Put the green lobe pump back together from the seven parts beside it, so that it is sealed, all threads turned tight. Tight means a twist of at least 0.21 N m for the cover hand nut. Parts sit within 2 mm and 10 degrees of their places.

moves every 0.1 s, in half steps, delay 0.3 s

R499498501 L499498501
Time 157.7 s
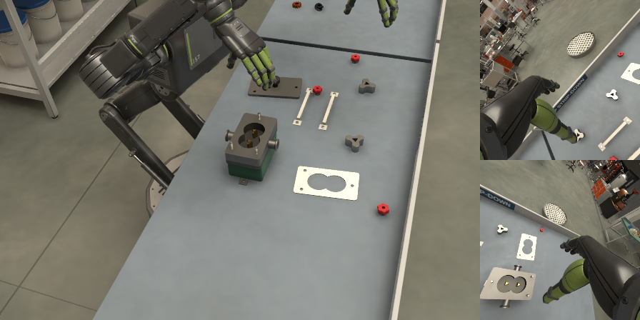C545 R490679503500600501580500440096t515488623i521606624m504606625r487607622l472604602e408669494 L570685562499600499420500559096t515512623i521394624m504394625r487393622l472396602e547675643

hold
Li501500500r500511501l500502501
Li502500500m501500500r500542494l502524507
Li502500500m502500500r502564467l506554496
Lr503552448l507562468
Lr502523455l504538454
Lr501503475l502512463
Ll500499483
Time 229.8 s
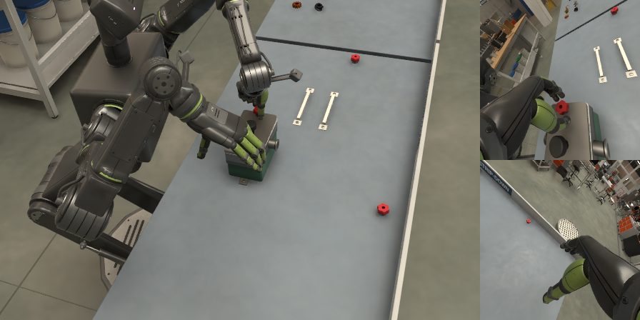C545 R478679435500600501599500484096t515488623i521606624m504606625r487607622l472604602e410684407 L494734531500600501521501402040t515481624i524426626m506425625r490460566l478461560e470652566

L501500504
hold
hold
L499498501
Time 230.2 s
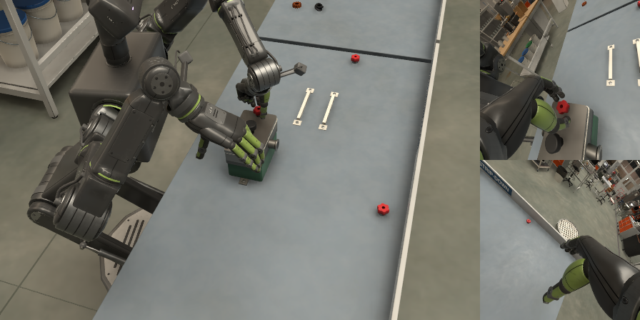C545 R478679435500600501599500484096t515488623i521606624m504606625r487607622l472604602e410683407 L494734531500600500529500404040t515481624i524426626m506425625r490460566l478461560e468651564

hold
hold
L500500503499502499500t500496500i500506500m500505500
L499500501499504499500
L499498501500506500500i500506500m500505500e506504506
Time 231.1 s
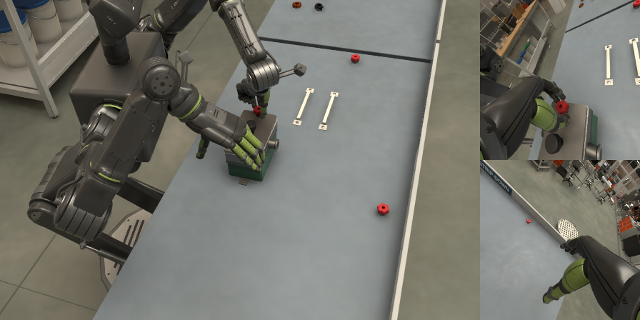C545 R478679435500600501599500484096t515488623i521606624m504606625r487607622l472604602e410684407 L495734531500600500525500403031t515477624i524432626m506429626r490460566l478461560e469652565

L499500501500534500500t500494499e514506517
L499500501501554501500t499500500m500501500e530514532
L497498503501572501500t500491498i499506499m500506499r500499499l500500499e536520544
L499498504500590500500t501480493i498511497m500512496r500500497l501500497
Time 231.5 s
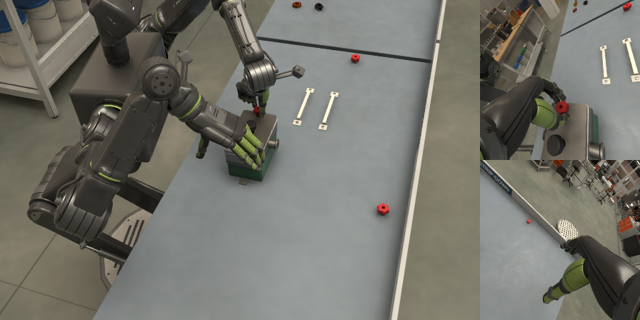C545 R478679435500600501599500484096t515488623i521606624m504606625r487607622l472604602e410684407 L494734531500600500513500401026t515473624i524433625m506430625r490460566l478461560e471652568

L499500504500600500500t502468487i498515495m499516494
L499500504501604501500t502470488i498512496m499513495r500500497l501499497
L500500506501606501500t502468487i498513496m499514495r500500497l501499497
L500500506501606501500t501468487r500500497
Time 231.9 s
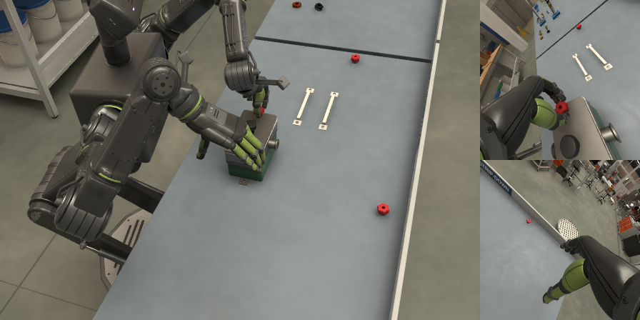C545 R478679435500600501599500484096t515488623i521606624m504606625r487607622l472604602e410684407 L494734531500600500455500411023t516472624i524436625m506432625r490460564l479461558e475654578

L501500507501606501500r500500497l500500498
L501502507500606503500t499468487r500500497l500500498
L501502507500606503500e509540613
L503502506500604503500
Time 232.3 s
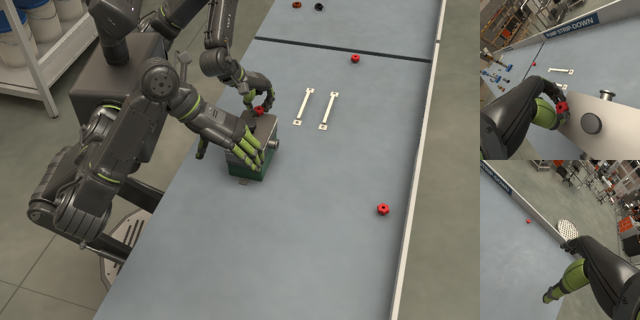C545 R478679435500600501599500484096t515488623i521606624m504606625r487607622l472604602e410683407 L494734531500600500404500470021t518471624i523436625m505434625r490460560l479460554e477655596

L503504506500602503500t497468487r500499498l500499499e500558602
L504504507500592503500
L506502506500582503500
L504502504500580503500t496469486r499499499l500499499
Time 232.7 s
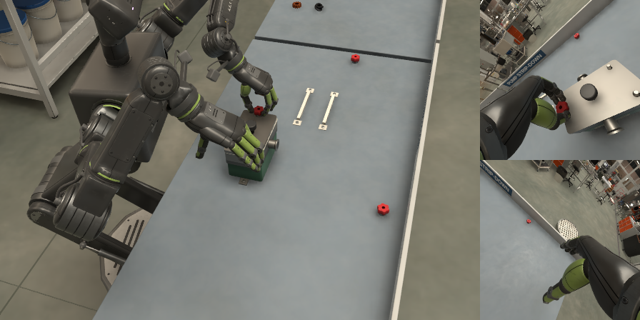C545 R478679435500600501599500484096t515488623i521606624m504606625r487607622l472604602e410684407 L493734531500600500412500548021t519471624i523436625m505434625r491460558l479460553e479665620

L506502503499578501500
L506502503499576501500e527576515
L506502500500580503500t496469487r500498499e541600498
L507502499500590503500e548612477
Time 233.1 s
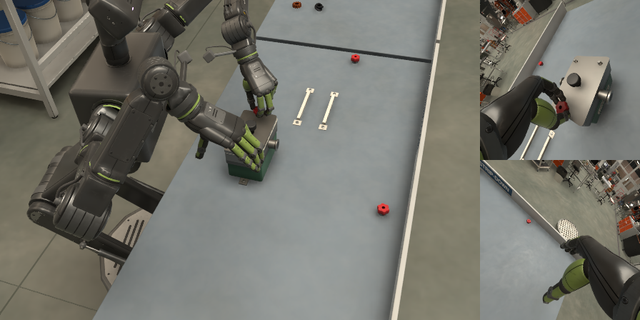C545 R478679435500600501599500484096t515488623i521606624m504606625r487607622l472604602e410684407 L493733532500600501458500591021t518471624i524436625m505433625r490459557l478459551e480677630

L507500499500596503500
L507500499501602504500
L506500497501606504500
L507500496500608503500
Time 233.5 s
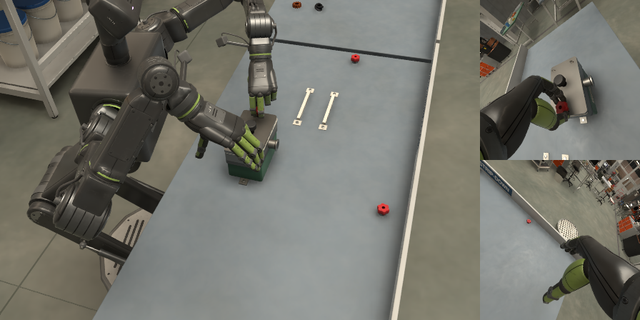C545 R478679435500600501599500484096t515488623i521606624m504606625r487607622l472604602e410684407 L494734533501600500520500598022t517471624i524436625m505433625r490457556l478458551e489697627

L506498494500608503500e529500402
L504498493501608501500e522488398
L504498493501606501500e514478401
L501498493503606503500e502452409
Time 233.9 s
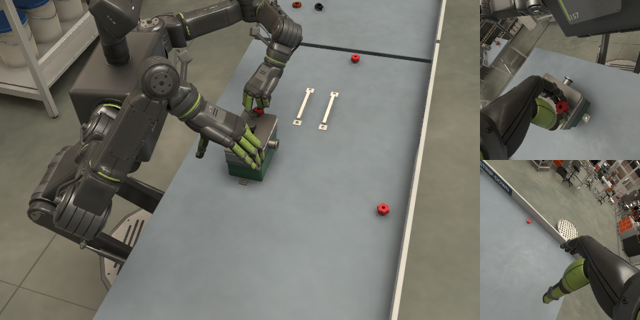C545 R478679435500600501599500484096t515488623i521606624m504606625r487607622l472604602e410684407 L494734533501600500584499554022t516471624i524435625m505433625r490457556l478458551e496701609

L501498493501606501500t496470487m501515494e493428414
L499498493501606501500e478408422
L497498494501600501500e469406432
L496496496501584501500t500471488m499517493e470426448
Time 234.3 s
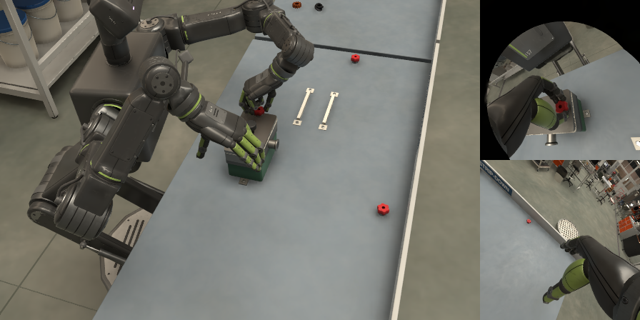C545 R478679435500600501599500484096t515488623i521606624m504606625r487607622l472604602e410684407 L495734533500600500597500476022t515470624i524435625m505432625r490457556l478458551e497692590

L494496497501562501500e477454466
L494496500500532500500
L494496500t503472488
L494496500500500500500
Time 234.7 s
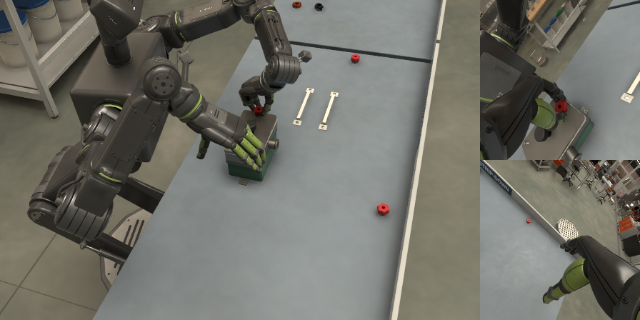C545 R478679435500600501599500484096t515488623i521606624m504606625r487607622l472604602e410684407 L495734532500600500560500420022t511469623i524436625m506430625r490457556l478458551e491677580

hold
Lt502480493i498509497m500512496
L494496500500496500500t500495499i500502500m500503500
L494496500500490500500t500501500i500498500m500498500
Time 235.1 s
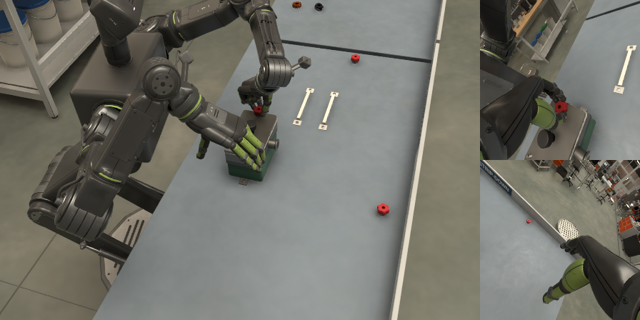C545 R478679435500600501599500484096t515488623i521606624m504606625r487607622l472604602e410684407 L495734532500600500552500415022t511470623i524436625m506431625r490457556l478458551e491676579

L496496499500480500500t500503500i500496500m500496500
L496498499500468500500t500508500i500493500m500493500r500501501l500500501e500498503
L497498500499448499500t502510500i499491500m500492500r500502504l500500503
L499498504499428499500t503507500i499492500m500498500l500501503e504500530
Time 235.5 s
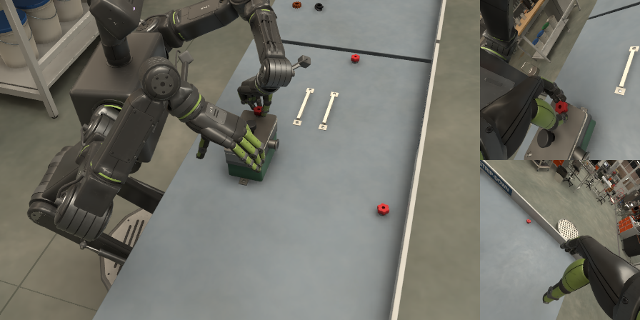C545 R478679435500600501599500484096t515488623i521606624m504606625r487607622l472604602e410684407 L495734532500600500558500419027t511472624i524433625m506429625r490457556l478458551e491676580

L500500506499408501500i499496500m500502500r500501507l501502506e503498545
L499498504497396500500i500501500r500501505l500501503
L497498503499392499500i500502500r500500504l500500503e503512582
L497500503499392499500r500500502l500500502e506536596
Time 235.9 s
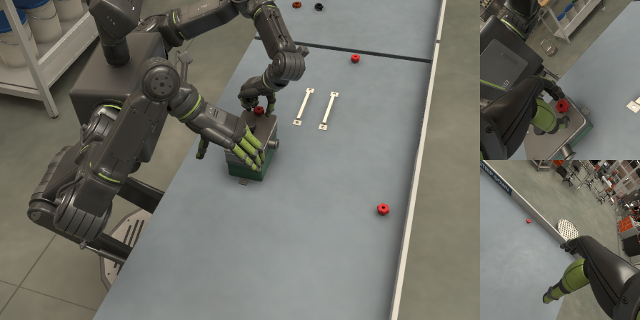C545 R478679435500600501599500483096t515488623i521606624m504606625r487607622l472604602e410683407 L495734532500600500591500458042t514481624i524424625m506424625r490459560l478460555e492676586

L497500503499392499500r500500502e503552605
L497500503499390499500t501500501
L496498501499390499500
L496498501499392499500r500500501l501501501
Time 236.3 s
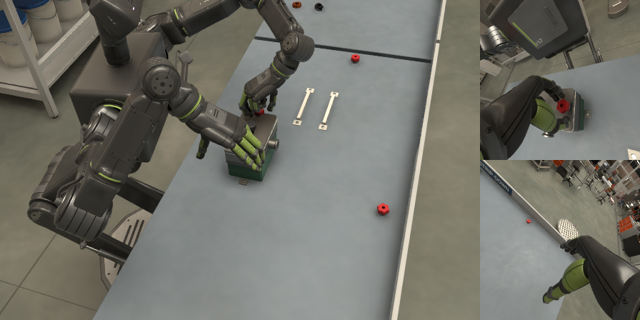C545 R478679435500600501599500484096t515488623i521606624m504606625r487607622l472604602e410684407 L495734532501600501592499538040t514481624i524426625m506425626r490459565l478460558e492682606

L497500503499392499500e448454567
L497500503499396499500
L497498503499408499500e441420520
L499496501499418499500
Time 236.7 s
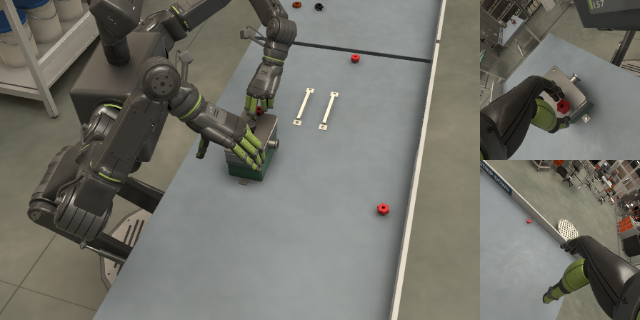C545 R478679435500600501599500484096t515488623i521606624m504606625r487607622l472604602e410684407 L495734532500600501534499594041t515481625i524426625m506425626r490460566l479461559e484677624

L499496501499424499500e432390461
L499498501499432499500
L501498501499438499500
L501496501499442499500
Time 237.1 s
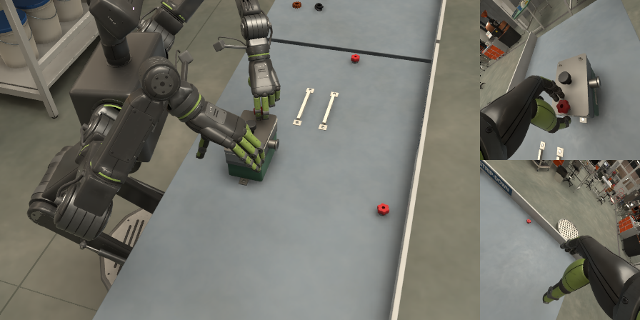C545 R478679435500600501599500484096t515488623i521606624m504606625r487607622l472604602e410684407 L494734532500600500471500596040t515481625i524426625m506425626r490460566l479461560e470657623

L501494504499444499500e413426394
L500496503500444500500e436456417
L500498503500446500500e462478442
L501498501499448499500e483490463
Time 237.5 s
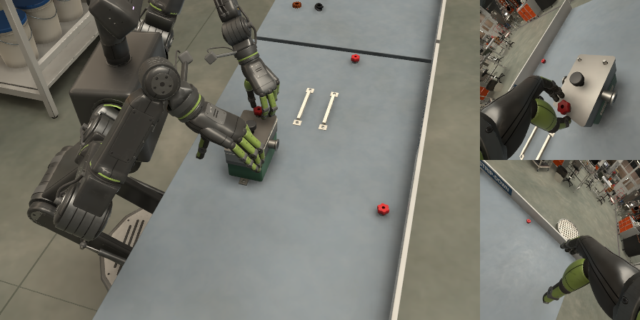C545 R478679435500600501599500484096t515488623i521606624m504606625r487607622l472604602e410684407 L494734532500600500434500575040t515481625i524426625m506425626r490460566l479461560e452637603

L501498501499442499500e503500475
L500500500497422500500e522508469
L500500500499402499500e542518457
L499498499499392499500e561528450
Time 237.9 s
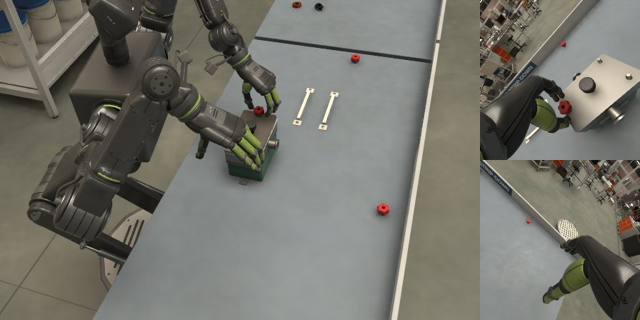C545 R478679435500600501599500484096t515488623i521606624m504606625r487607622l472604602e410684407 L494734532500600501409500542040t515481625i524426625m506425626r490460566l479461560e447634593

L499498499499390499500e573542449
L499500499500392500500e582554452
L499500501500392500500e570556449
L499500501499390499500e565560454
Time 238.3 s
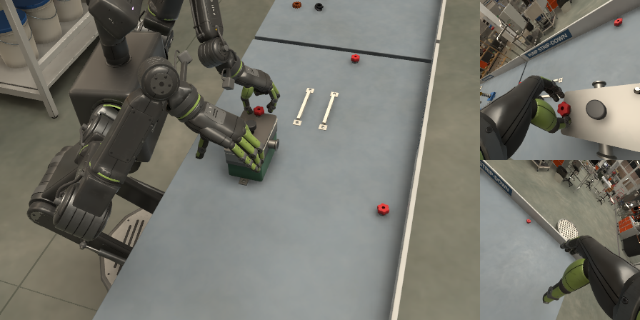C545 R478679435500600501599500484096t515488623i521606624m504606625r487607622l472604602e410684407 L494734531501600499406501465040t515481625i524426625m506425626r490460566l479461560e459640584

L497500500499392499500e565566466
L499500501499402501500e558562479
L500500503500410500500e515524470
L500500503500420500500e464480448
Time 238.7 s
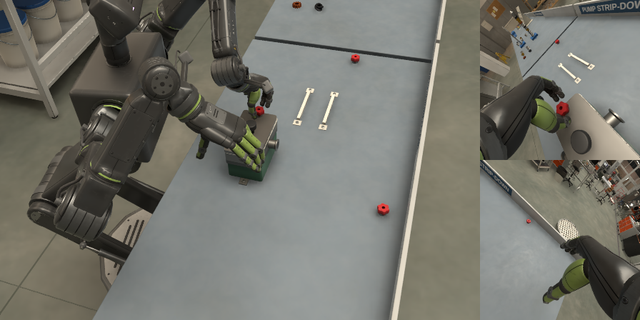C545 R478679435500600501599500484096t515488623i521606624m504606625r487607622l472604602e410684407 L494734531501600500462500408040t515481625i524426625m506425626r490460566l479461560e474653575

L499496501499434499500e439466439
L499494501499458499500e455478458
hold
hold
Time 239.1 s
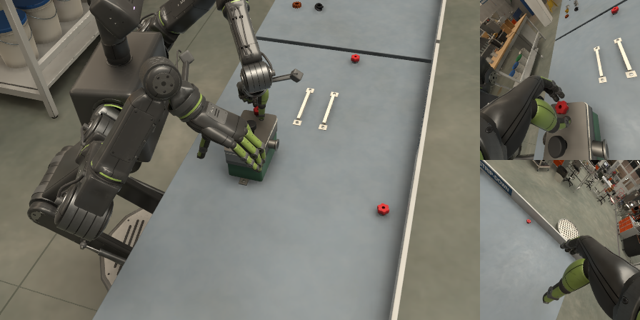C545 R478679435500600501599500484096t515488623i521606624m504606625r487607622l472604602e410684407 L494734531500600501522501402040t515481625i524426625m506425626r490460566l479461560e470652566

L501500504500500500500
hold
Lt500498500i500501500m500502500
L497498500500502500500t500494500i500505500m500505500
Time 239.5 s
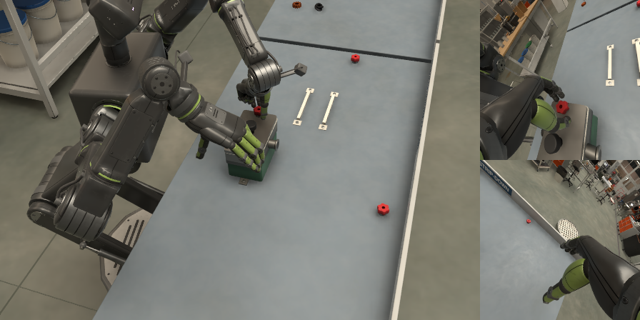C545 R478679435500600501599500484096t515488623i521606624m504606625r487607622l472604602e410683407 L495734531500600500529500404040t515481625i524426625m506425626r490460566l479461560e468651564

L497498503500504500500m500505500
L499498504500506500500t500494500i500505500m500506500e506502506
L500498503499508499500t500495500i500505500m500506500e509502508
L499500501499508499500t500495499m500500499e507504507
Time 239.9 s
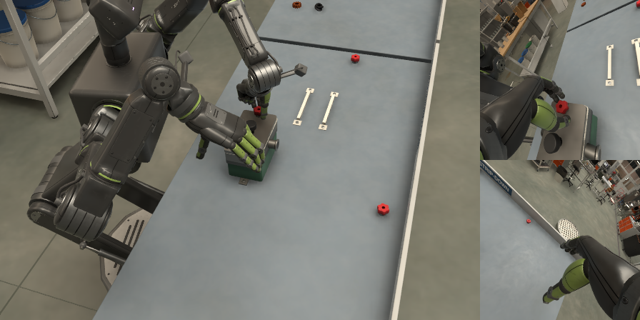C545 R478679435500600501599500484096t515488623i521606624m504606625r487607622l472604602e410684407 L495734531500600501527501404032t515476625i524430625m506429626r490460566l479461560e468651563

L499498501500506500500t500495499i500505500e507504504
L500498500500514500500t500493498i500503499m500506498e509504506
L499500501499526501500t501482495i499508498m500512497r500500497l500500498e510504513
L497500503500546503500t502477492i498512496m500515496l501500497e521512527
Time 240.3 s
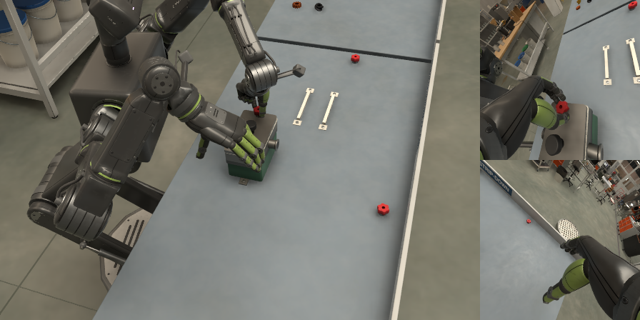C545 R478679435500600501599500484096t515488623i521606624m504606625r487607622l472604602e410684407 L495734531501600500522500403026t515472625i524433626m506430625r490460566l479461560e469652565

L497500503501566501500r500500497e540522542
L497500503500584500500t501474490i498512496m500514495r500500497l501499497e534518548
L499500504500596500500t500471489i498513496m500515494r500500497
L499500504501602501500t500468486i498514495m499516493r500500497l500500498
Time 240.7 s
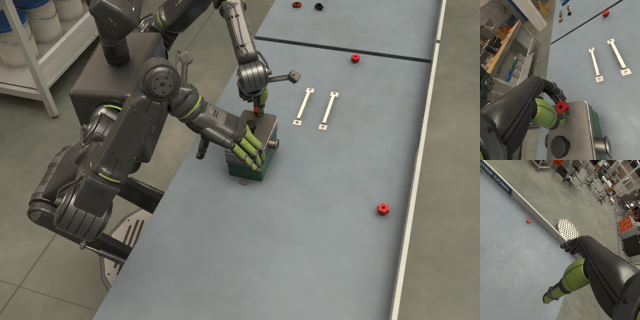C545 R478679435500600501599500484096t515488623i521606624m504606625r487607622l472604602e410683407 L494734531500600500489500401022t517471624i524435625m506433625r490460563l479461557e475654572

L500500506501606501500r500500497l500500498
L500502506501608501500l500500498e503496576
L501502507501606501500i498513496r500499497l500499498
L501502507501606501500e508516603
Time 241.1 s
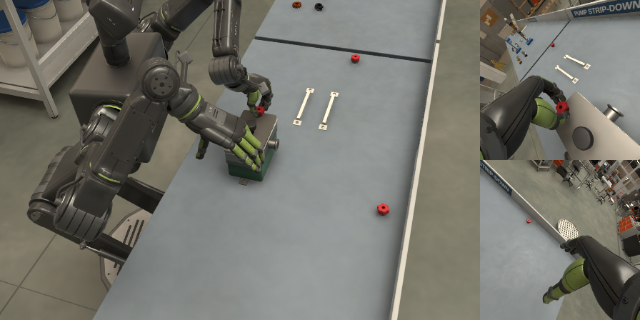C545 R478679435500600501599500484096t515488623i521606624m504606625r487607622l472604602e410683407 L494734531500600500423500436021t517470624i524436625m505434625r490460560l479461554e477654584

L503502508500606503500
L503504508500604503500t499469487m501515494r499499499l500499499e506546613
L504504507500602503500e502554606
L504504507501598501500e500558591
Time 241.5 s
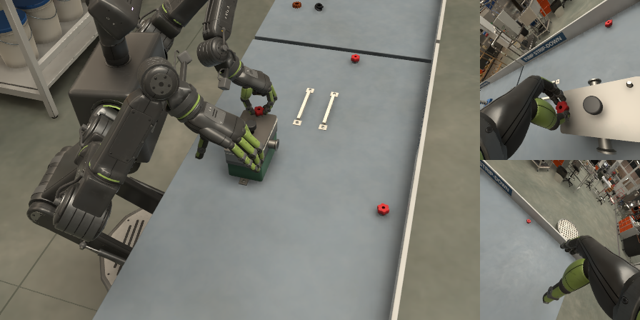C545 R478679435500600501599500484096t515488623i521606624m504606625r487607622l472604602e410683407 L493734531500600500401500513021t518471624i524436625m505434625r491459557l479460552e479658606

L504504504499588501500t497469487r500499499l500499499e500556571
L504504504500580503500
L506504503500578503500
L507504501500576503500e524574521
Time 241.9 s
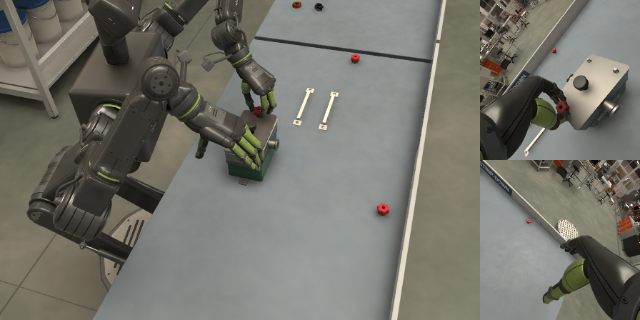C545 R478679435500600501599500484096t515488623i521606624m504606625r487607622l472604602e410684407 L493734532500600500434500576021t518471624i524436625m506434625r490458557l478459551e479669626

L506504500500578503500e537596508
L506502500500586503500e545612488
L506502500500594503500e545596466
L507502499500600503500
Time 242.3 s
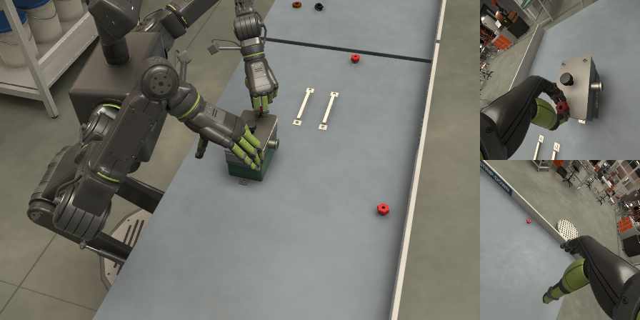C545 R478679435500600501599500484096t515488623i521606624m504606625r487607622l472604602e410684407 L494734532501600501487500599021t517471624i524436625m506434625r490458556l478458551e483685631

L506502497501606504500
L506502497501608504500t496468487i498512496r500499500
L507500496500608503500e532508405
L506500494500608503500e524488402
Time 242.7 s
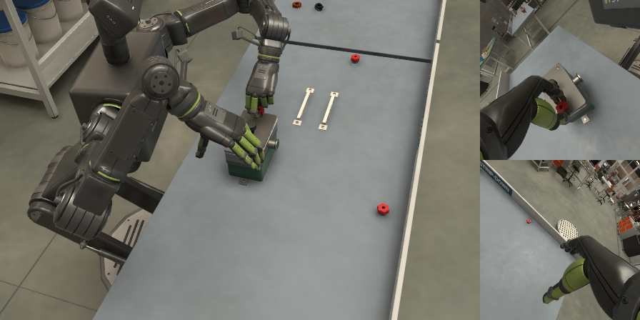C545 R478679435500600501599500484096t515488623i521606624m504606625r487607622l472604602e410684407 L494734533501600501557499582021t518471624i524436625m506434625r490458556l478458551e492700620

L503500494501608501500e518486400
L501500493501606501500e508466404
L501500493501606501500e497436412
L500498494503606500500e485420418
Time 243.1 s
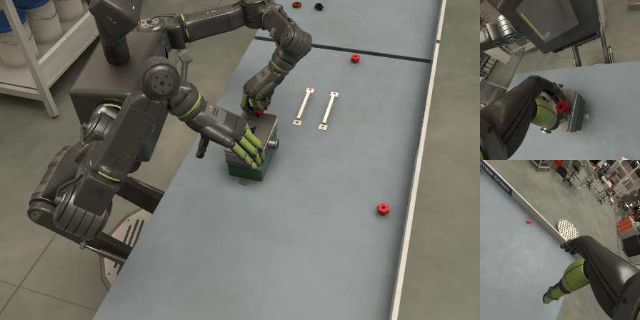C545 R478679435500600501599500484096t515488623i521606624m504606625r487607622l472604602e410684407 L495734533501600500599499515021t517470624i524435625m506432625r490457556l478458551e498700601

L499498496503606500500t497471487i497514495m499518492e474410427
L499498496501592501500e469418441
L497498497501572501500e473440456
L496498499501542501500
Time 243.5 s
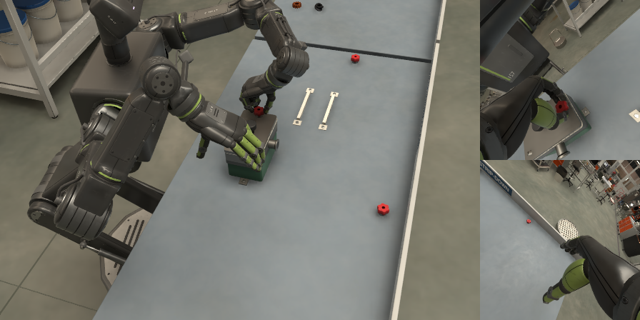C545 R478679435500600501599500484096t515488623i521606624m504606625r487607622l472604602e410684407 L495734532500600500579499439021t515469624i524435625m506431625r490457556l478458551e495684585

L496498499500516500500t501471488
hold
hold
L494498500500496500500t501475490i498511496m500517494
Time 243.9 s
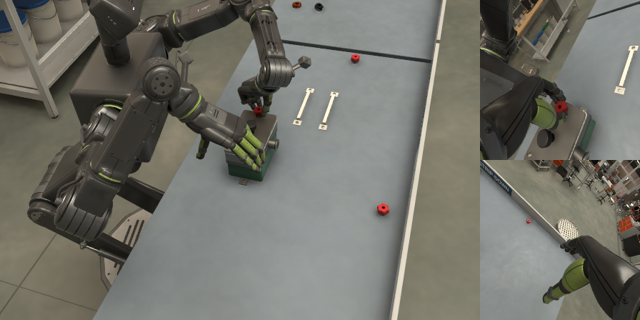C545 R478679435500600501599500484096t515488623i521606624m504606625r487607622l472604602e410684407 L495734532500600500552500415021t513469624i524436625m506431625r490457556l478458551e491677580

L496498499500492500500t500489497i499505499m500507498e497494494
L496498499500484500500t500501500i500499500m500499500e497494497
L496498499500472500500t500503500i500497500m499497500
L496498499500452500500t500504500i500496500m500496500
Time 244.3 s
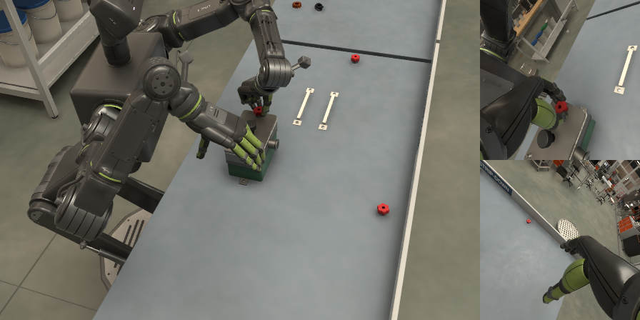C545 R478679435500600501599500484096t515488623i521606624m504606625r487607622l472604602e410684407 L495734532500600500554500416022t513470624i524436625m507431625r490457556l478458551e491676580

L496498501499432499500t500510500i499492500m500492500r500502503l500502503e503500525
L499500501499412499500t501509500i499492500m500494500r500503504l500501503
L499498504499396499500t501506500m500499500r500502507l501502506e500494559
L499498504497390500500i500499500m500503500l500500504
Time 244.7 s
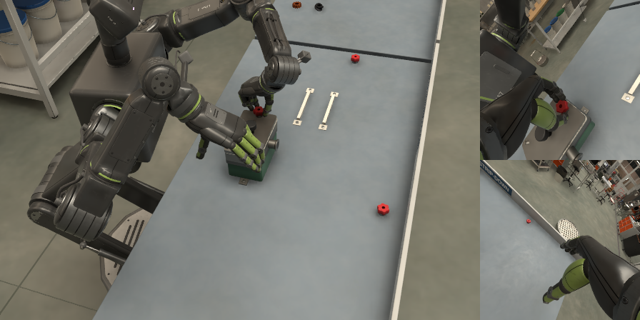C545 R478679435500600501599500484096t515488623i521606624m504606625r487607622l472604602e410684407 L495734532500600500579500439032t513475624i524430625m506426625r490457557l478458551e492677583

L497498503497390500500r500500504l500500503e506530596
L497500503500392500500r500500502l500500502e508558606
L497500503500390500500t501500500r500500502
L497498503499390499500r500500502
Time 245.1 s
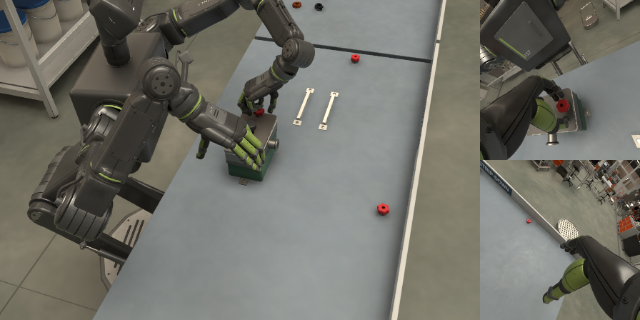C545 R478679435500600501599500484096t515488623i521606624m504606625r487607622l472604602e410683407 L495734532500600500599500515041t514481624i523425625m506425625r490459564l478460557e492679599

L496498501499390499500l500500501
L497500503499392499500
L497498503499396499500l500501501e444438551
L497498503499406499500l501501501
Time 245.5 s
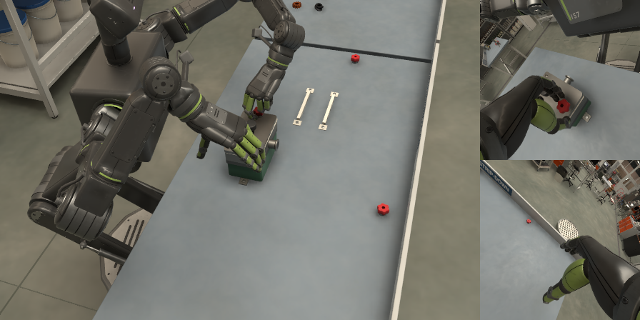C545 R478679435500600501599500484096t515488623i521606624m504606625r487607622l472604602e410684407 L495735532500600501556499583040t515481624i523425625m506426625r490460566l478460558e488681620

L497498503499416499500
L499498501499422499500e435396469
L500498500500430500500
L501496501500436500500
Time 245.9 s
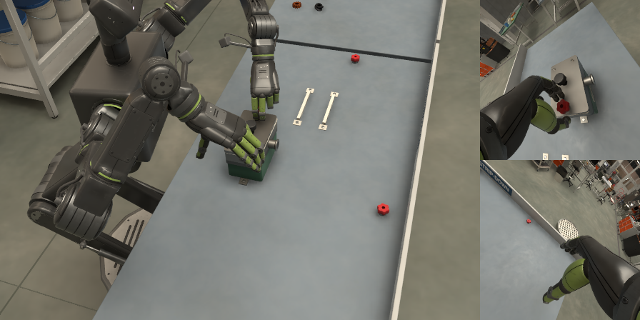C545 R478679435500600501599500484096t515488623i521606624m504606625r487607622l472604602e410684407 L495735532500600500488500599040t515481624i523425625m506426625r490460566l479461560e476666627

L500496503500436497500e400386385
L501496504500438497500e398406376
L500496503499444499500e425446406
L500496503497446500500e459476442
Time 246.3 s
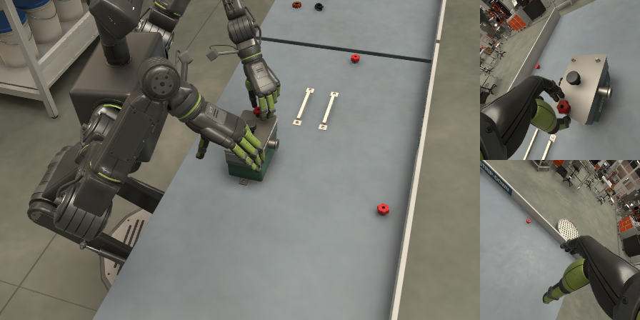C545 R478679435500600501599500484096t515488623i521606624m504606625r487607622l472604602e410684407 L494735532500600500442500582040t515481624i523425625m506426625r490460566l479461560e458641609

L503498503497448500500e487492468
L501498501499442499500e507502476
L500500500499422499500e524508470
L500498497499402499500e542518457
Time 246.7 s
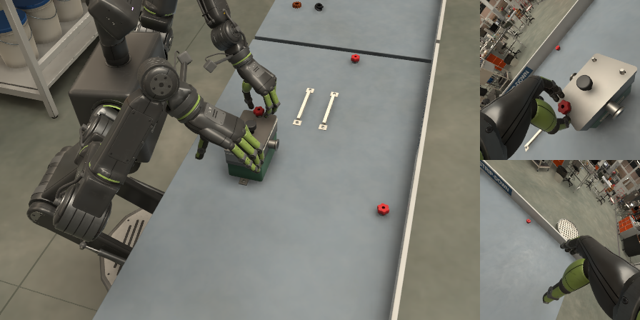C545 R478679435500600501599500484096t515488623i521606624m504606625r487607622l472604602e410684407 L494734532500600500415500552040t515481624i523425625m506426625r490460566l479461560e447634595

L500498497500392500500e561530450
L499500499500390500500e575542447
L497500500499390499500e583556450
L499500501499392499500e578562453
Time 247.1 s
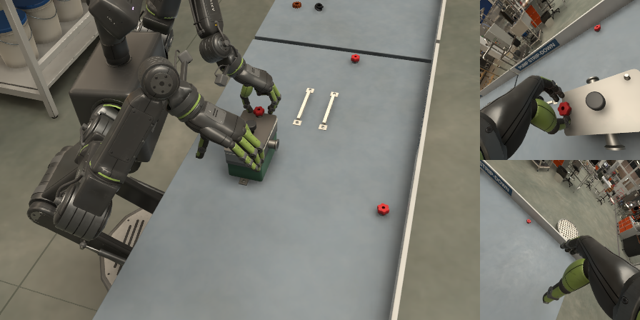C545 R478679435500600501599500484096t515488623i521606624m504606625r487607622l472604602e410684407 L494734531500600500401500486040t515481624i523425625m506426625r490460566l479461560e456638587

L499500501499392501500e556554452
L497500500499392501500e556560463
L497500500500396500500e556562474
L500500503500402500500e507518462
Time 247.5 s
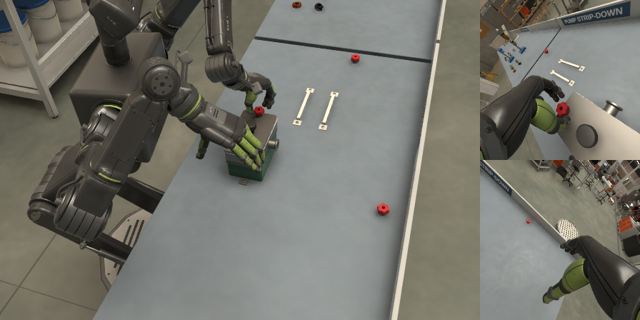C545 R478679435500600501599500484096t515488623i521606624m504606625r487607622l472604602e410684407 L494734531500600499444500417040t515481624i523425625m506426625r490460566l479461560e471649576

L501498504500418500500e453474442
L499496501499438499500e440468441
L497496500499464499500
L501498501499488499500e489496486
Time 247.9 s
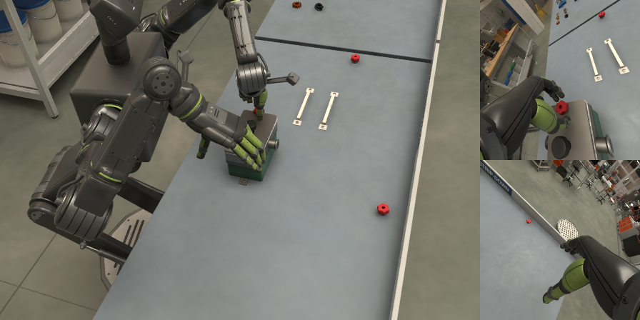C545 R479679435500600501599500484096t515488623i521606624m504606625r487607622l472604602e410683407 L495735531499600501513501401040t515481624i523425625m506426625r490460566l479461560e472653568

L501500504
hold
Lt500496500i500504500m500505500
L499498501500502500500
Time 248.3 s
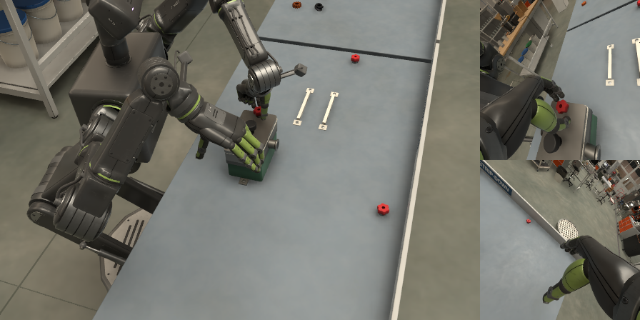C545 R478679435500600501599500484096t515488623i521606624m504606625r487607622l472604602e410683407 L495734531500600500529500404040t515481624i523425625m506426625r490460566l479461560e467651563

L499498501500506500500i500504500m500505500e506502506
L497498503500506500500t500497501i500504501m500500499e509504508
L499498504500506500500t500497500i500504500m500500499e507504507
L500500503500508500500t500497500i500505500e507504504
